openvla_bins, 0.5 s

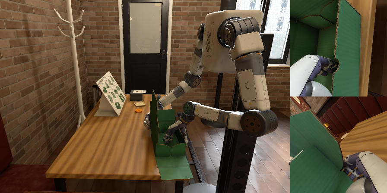R 65 168 1181, 37 51 -78, -92 8 -39, 65, tips 13 8 124, 21 90 126, 4 86 125, -13 84 121, -27 84 109. L 176 257 1042, 0 100 -2, 70 -1 -71, 96, tips 15 8 123, 23 -109 123, 4 -106 125, -12 -106 122, -29 -104 102. Base. Camera 1413, 0 -95 -33

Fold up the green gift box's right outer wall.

127 127 138 131 196 140 168 128 128 128 128 128 128 128 128 128 128 128 128 128 128 128 128 128 128 128 128 128 225 128 128 128 126 131 128 128 128 128 128 128 128 128 128 128 128 128 128
